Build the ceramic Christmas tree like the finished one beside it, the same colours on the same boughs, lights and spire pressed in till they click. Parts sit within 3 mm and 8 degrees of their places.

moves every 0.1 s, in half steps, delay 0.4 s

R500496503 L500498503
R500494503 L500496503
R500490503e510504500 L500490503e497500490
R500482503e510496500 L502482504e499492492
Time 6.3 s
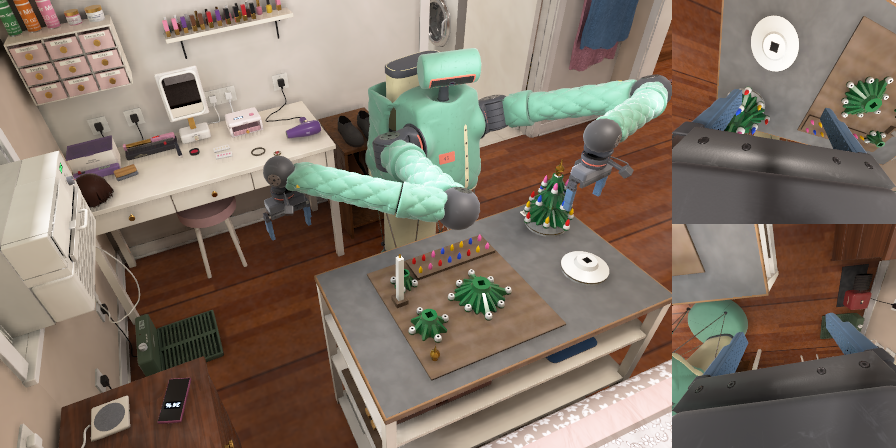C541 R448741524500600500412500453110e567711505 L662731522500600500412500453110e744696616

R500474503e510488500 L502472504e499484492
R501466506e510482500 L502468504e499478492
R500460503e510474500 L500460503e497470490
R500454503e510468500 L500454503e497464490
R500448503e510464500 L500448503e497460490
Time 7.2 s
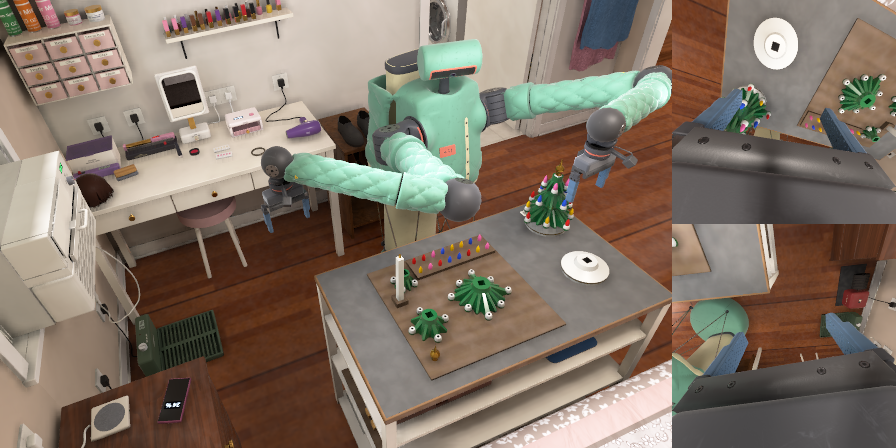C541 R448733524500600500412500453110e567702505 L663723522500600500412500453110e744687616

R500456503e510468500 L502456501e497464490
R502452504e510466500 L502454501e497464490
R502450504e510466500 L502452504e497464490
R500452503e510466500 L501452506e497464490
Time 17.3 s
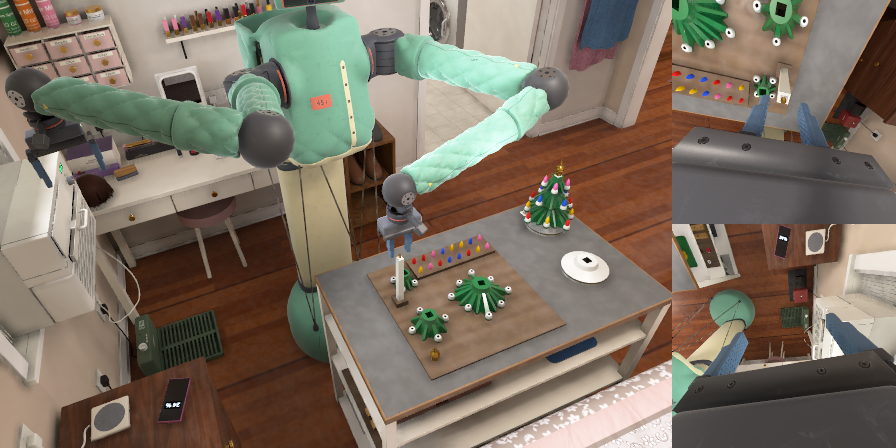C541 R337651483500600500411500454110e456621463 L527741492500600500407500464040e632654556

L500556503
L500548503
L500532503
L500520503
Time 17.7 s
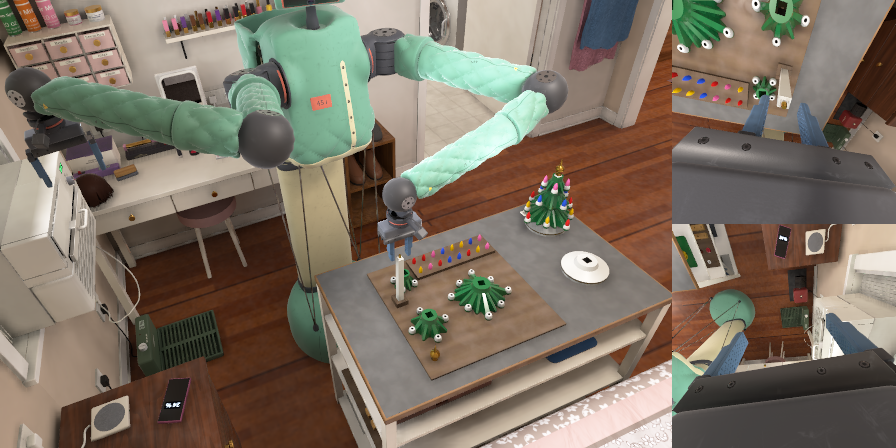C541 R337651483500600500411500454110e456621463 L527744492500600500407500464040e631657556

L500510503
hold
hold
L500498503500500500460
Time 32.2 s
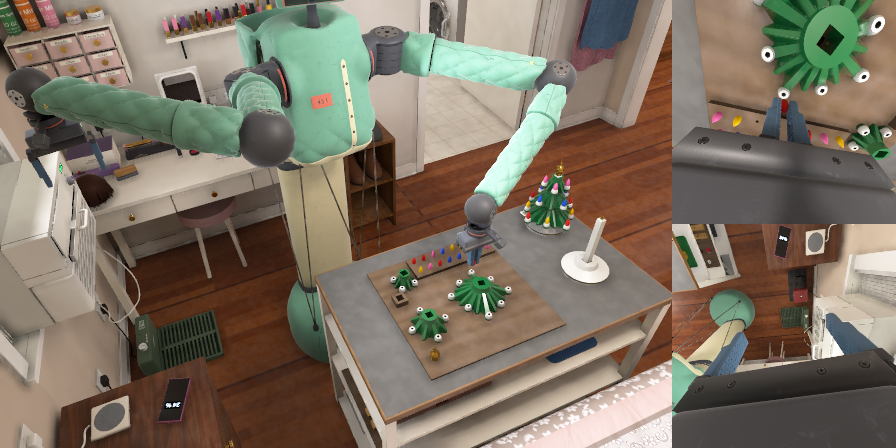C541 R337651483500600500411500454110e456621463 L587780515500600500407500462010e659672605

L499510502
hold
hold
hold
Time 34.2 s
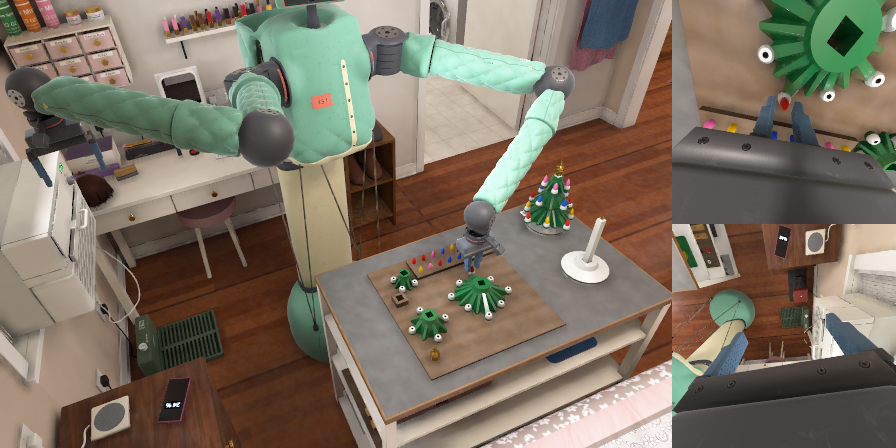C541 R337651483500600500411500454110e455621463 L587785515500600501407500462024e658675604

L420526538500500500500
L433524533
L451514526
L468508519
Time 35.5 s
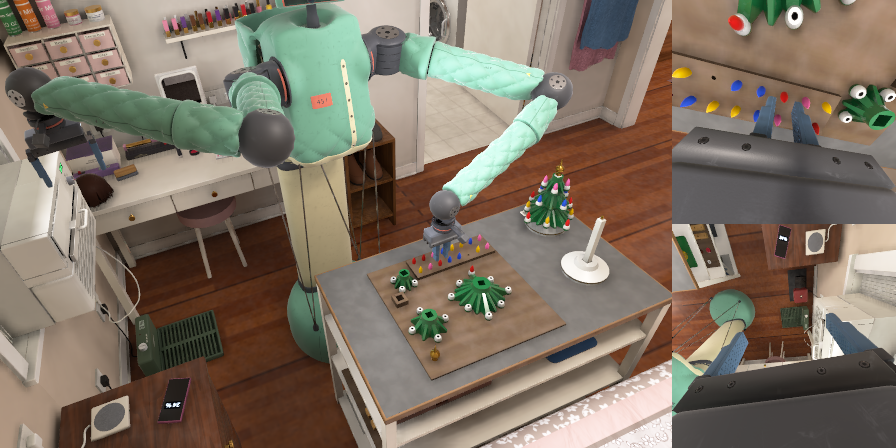C541 R337651483500600500411500454110e456621463 L564783526500600500407500462024e655678598

L500510503
hold
hold
L500498503500500500476
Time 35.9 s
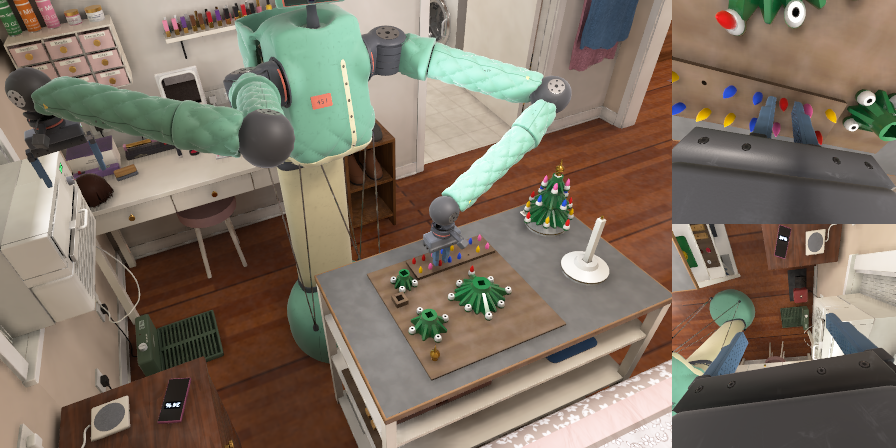C541 R337651482500600500411500454110e456621463 L564788526500600500407500462024e654681597

hold
hold
hold
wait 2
L500494503
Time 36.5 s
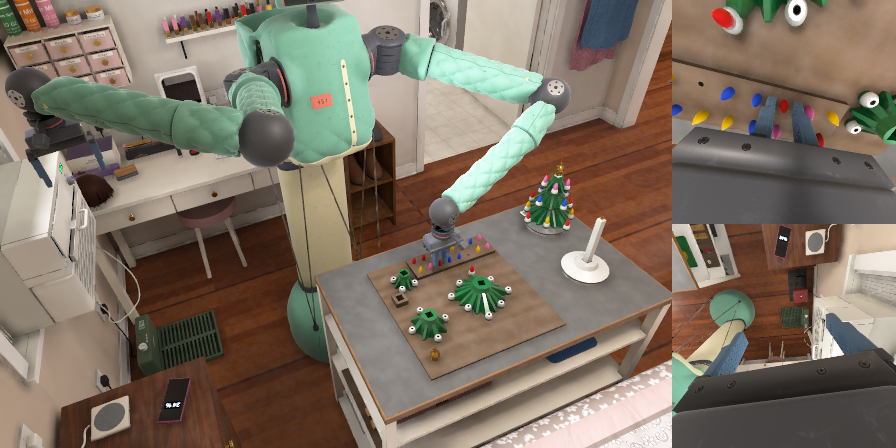C541 R337651483500600500411500454110e456621463 L564790526500600500407500462024e654682597

L500482503
L501466498
L503446482
L503438462e496466475
L503446435e485470454
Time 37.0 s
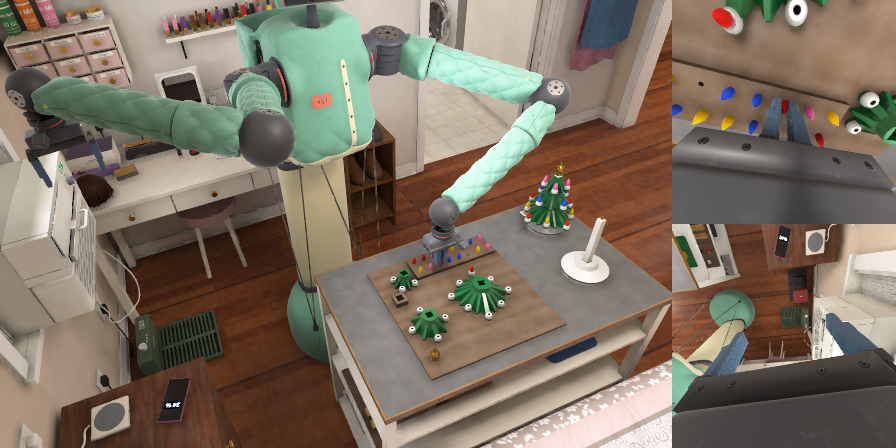C541 R337651483500600500411500454110e456621463 L564790526500600500407500462011e654682597

L504466414e477484443
L508486402e469496435
L509496404
L508502416
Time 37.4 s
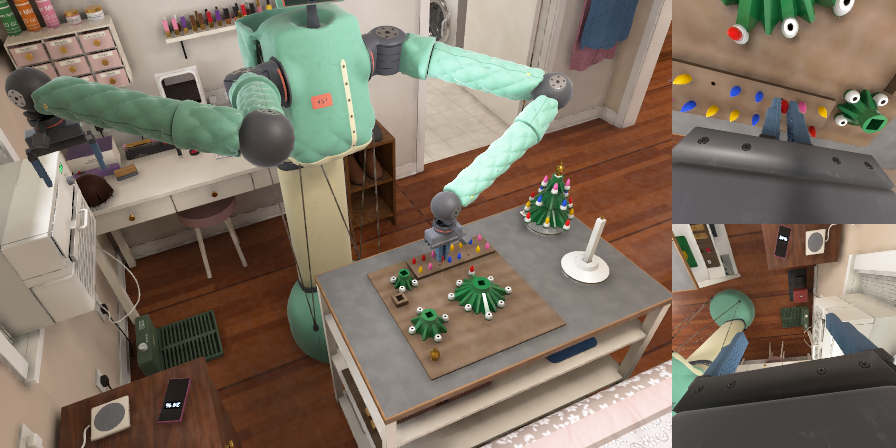C541 R337651483500600500411500454110e456621463 L565780522500600500407500462010e655677596

L506508432
L505512456
L502512477
L503508492
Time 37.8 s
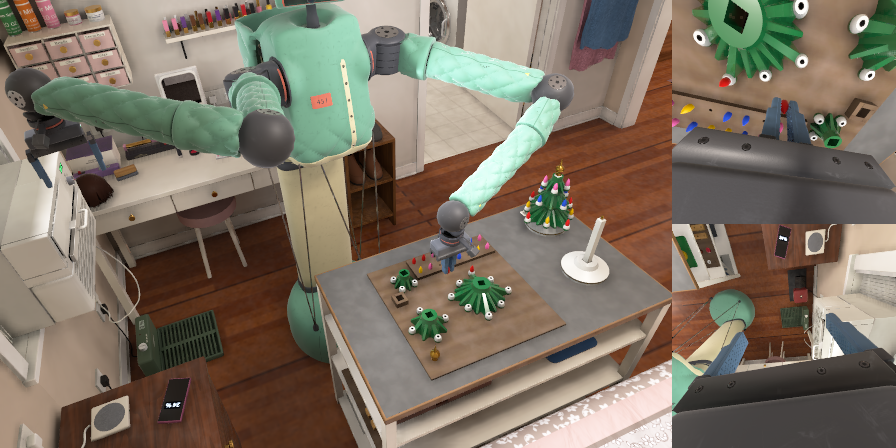C541 R337651482500600500411500454110e456621463 L566776503500600500407500462010e650674585

hold
hold
hold
hold
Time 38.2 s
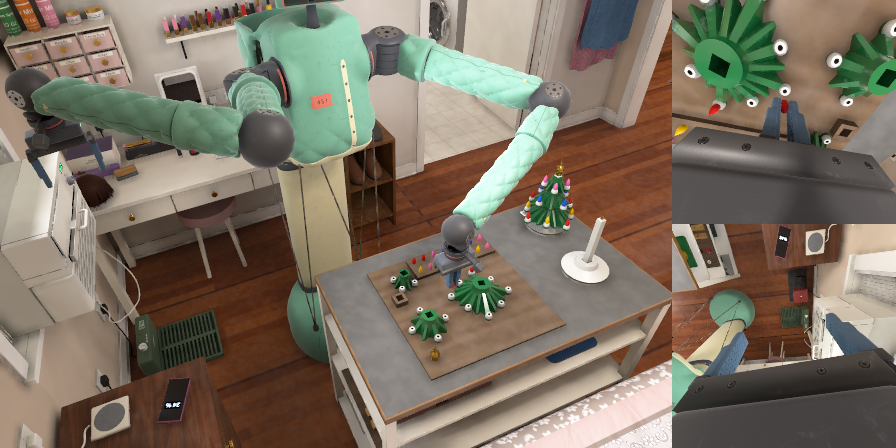C541 R337651482500600500411500454110e456621463 L567779492500600500407500462010e646676579

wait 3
L500508503
L502520504
L501526506e488516486
L500524503
L499520502
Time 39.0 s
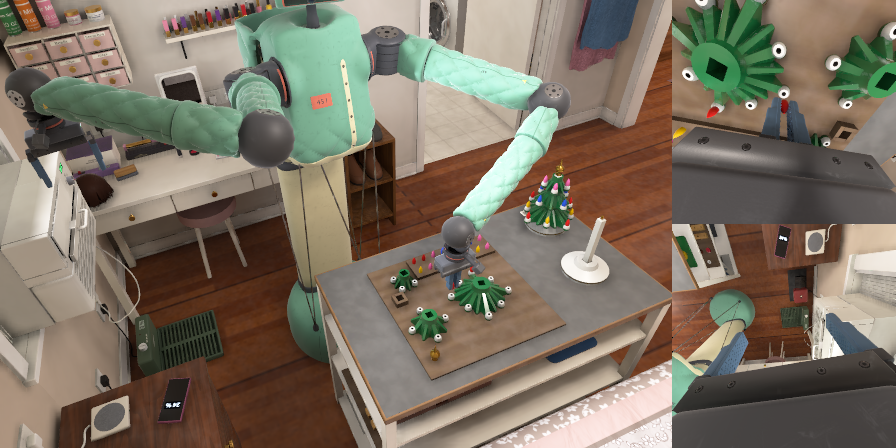C541 R337651482500600500411500454110e455621463 L567780492500600500407500462010e646677579

L500518503
L500508503
hold
hold
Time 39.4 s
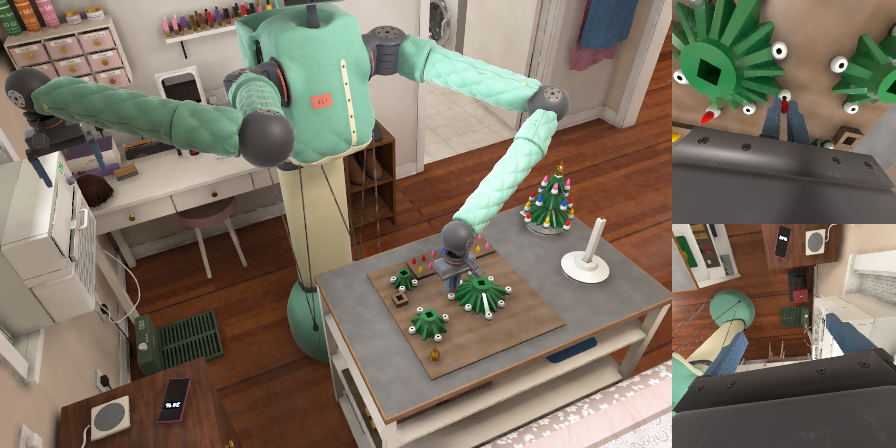C541 R337651482500600500411500454110e456621463 L567784492500600500407500462010e645678578

hold
L502518504
L499532504
L499530504
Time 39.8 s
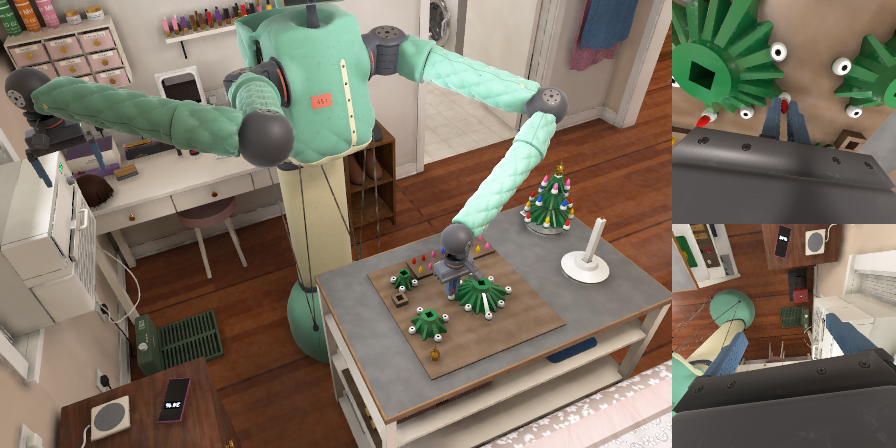C541 R337651483500600500411500454110e456621463 L567787492500600499407500462011e645680578

L499522504
L501512506
L501500506502500501513
L501498506
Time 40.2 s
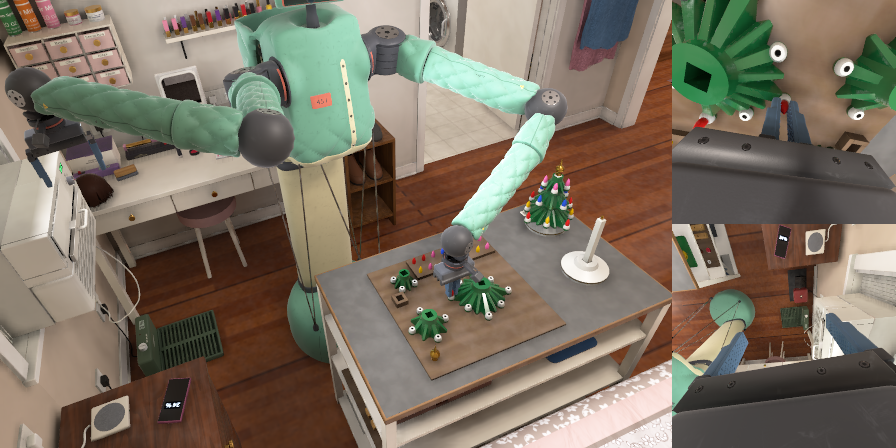C541 R337651483500600500411500454110e456621463 L567788492500600499407500462011e644681577

hold
hold
L500492503
L499472504e499488494
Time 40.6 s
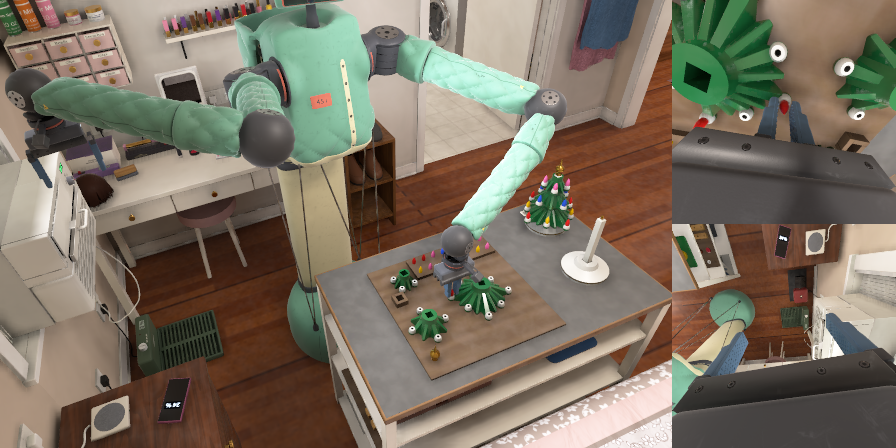C541 R337651482500600500411500454110e456621463 L567788492500600500407500462024e644681578

L497452510e506474499
L486442542e513472512
L473450577e522484531
L465466601e523492537
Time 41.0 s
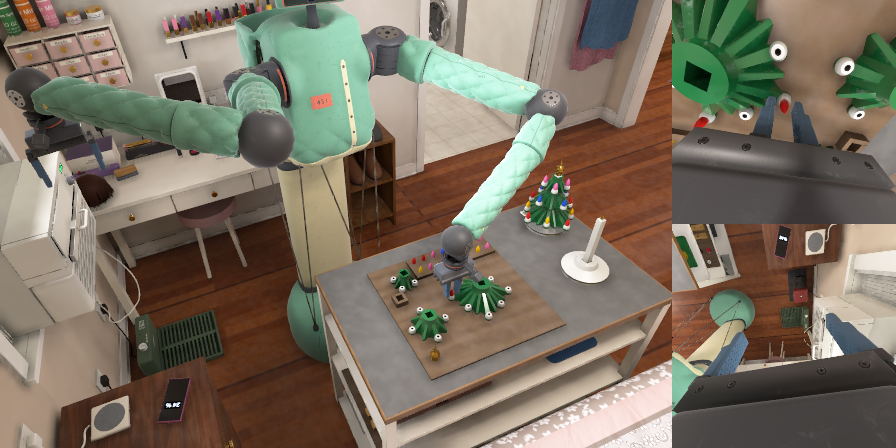C541 R337651483500600500411500454110e455621463 L567788492500600500407500462024e645681578

L462482611e520502537
L462494611e515510534
L461500610e512516531
L464512598e510522527
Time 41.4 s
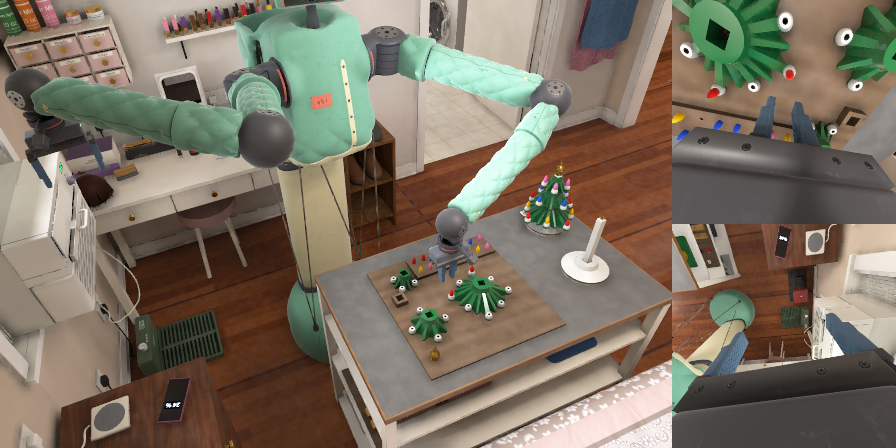C541 R337651482500600500411500454110e456621463 L563777502500600500407500462024e648676582

L472524581e504524518
L483528552
L493524527
L497516510
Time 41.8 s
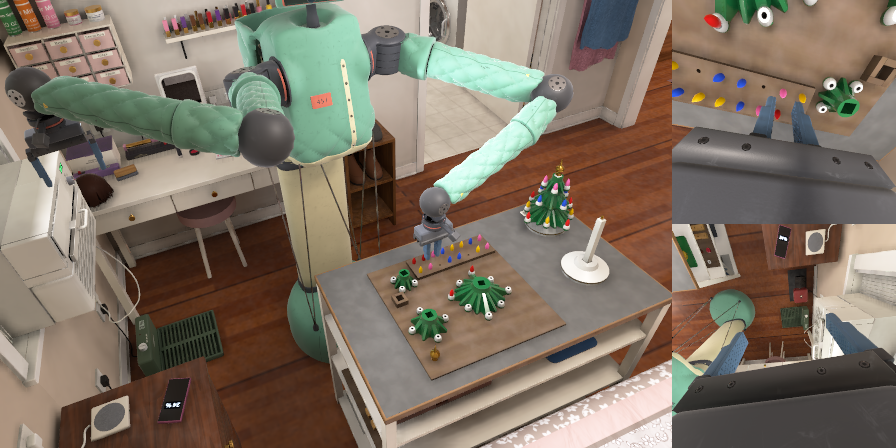C541 R337651483500600500411500454110e456621463 L555777524500600499407500462024e652676590

hold
hold
hold
L500512503
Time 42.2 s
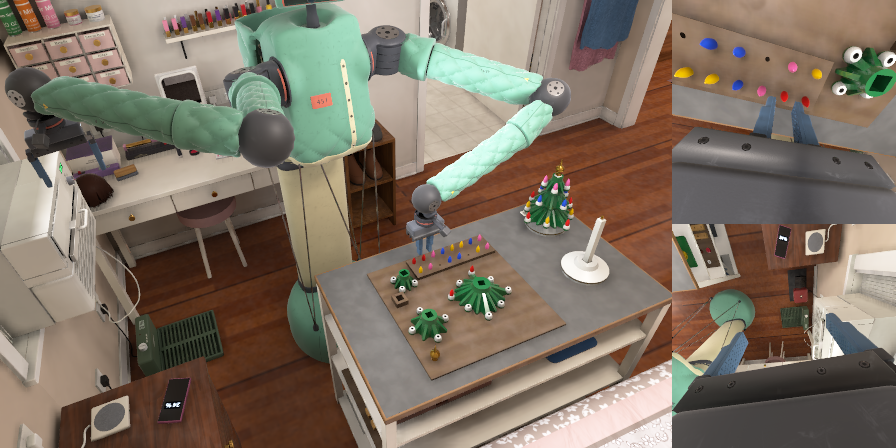C541 R337651482500600500411500454110e456621463 L552782533500600500407500462024e653681593

L500526503
L500532503
L500526503
L500516503
L500508503
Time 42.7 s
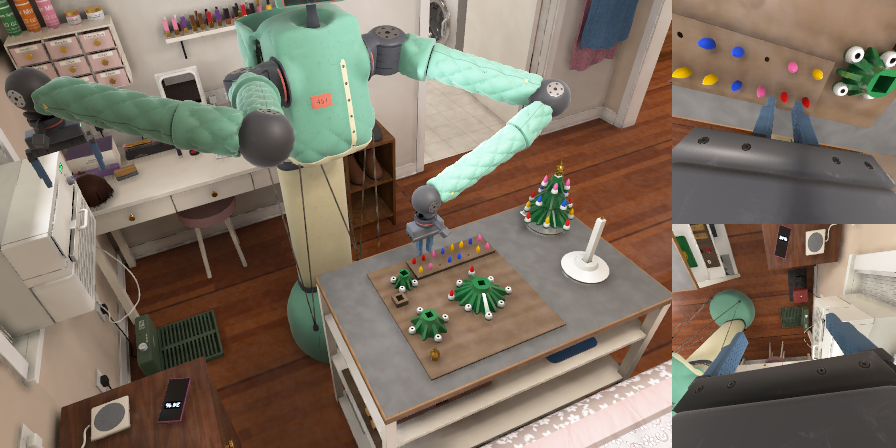C541 R337651483500600500411500454110e456621463 L552783533500600500407500462024e652682593

hold
hold
L500498503500500500476
hold
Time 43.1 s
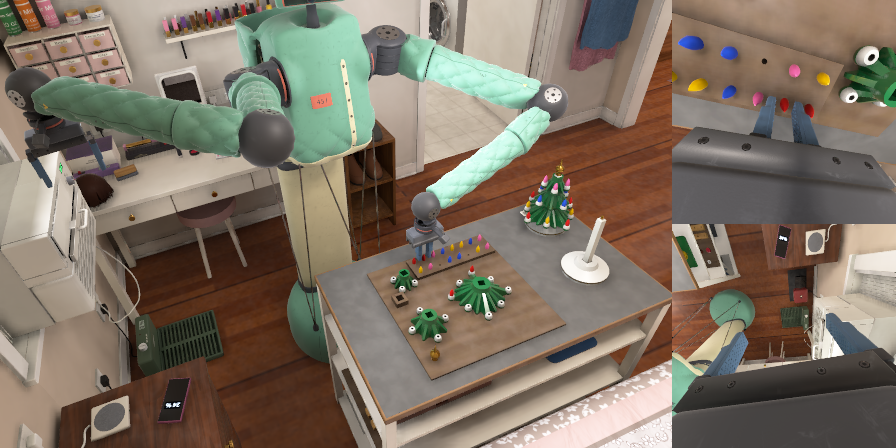C541 R337651482500600500411500454110e456621463 L552789533500600500407500462024e651685593

hold
hold
L502494501
L502480501
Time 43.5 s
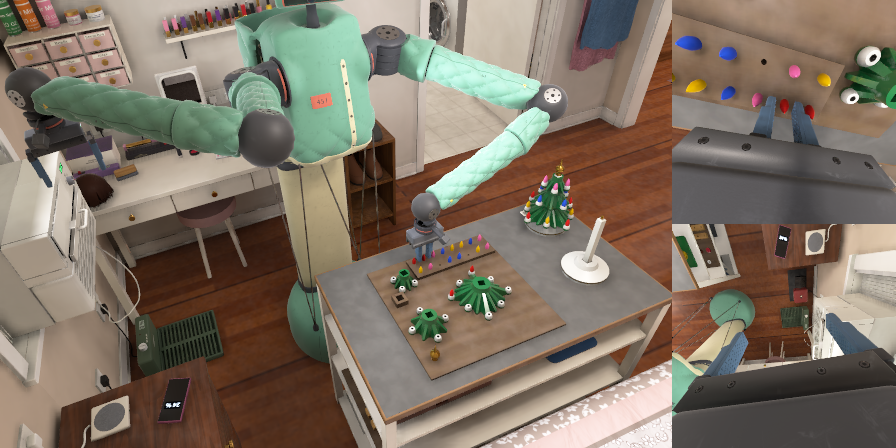C541 R337651483500600500411500454110e456621463 L552790533500600500407500462024e651686593

L503460500e505476496
L515434494e510458503
L530420483e518446513
L556428465e519446522
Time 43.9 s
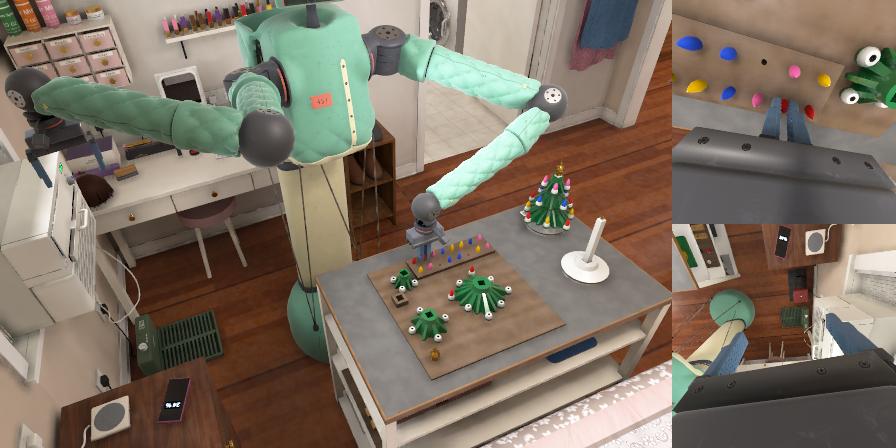C541 R337651482500600500411500454110e456621463 L552789533500600500407500462010e651686593

L576454454e517460525
L592476444e515466524
L594492440
L594498440
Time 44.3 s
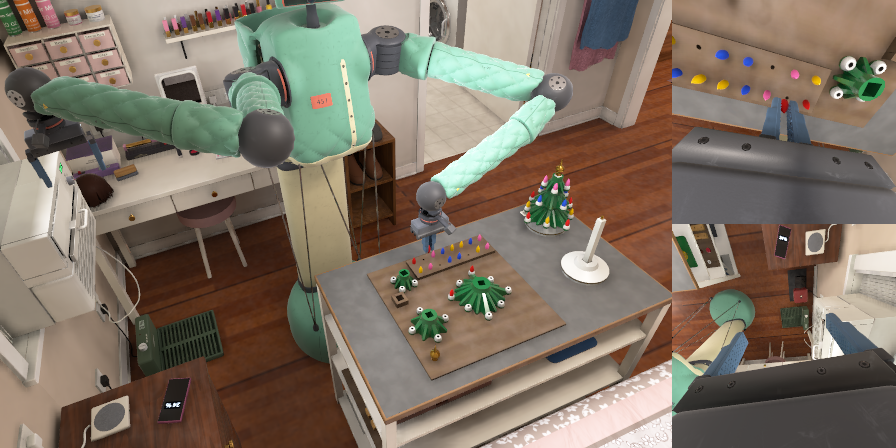C541 R337651482500600500411500454110e456621463 L556776530500600500407500462010e654678595

L593498442
L596498442e502490501
L594500440e499492494
L593502442e495498486
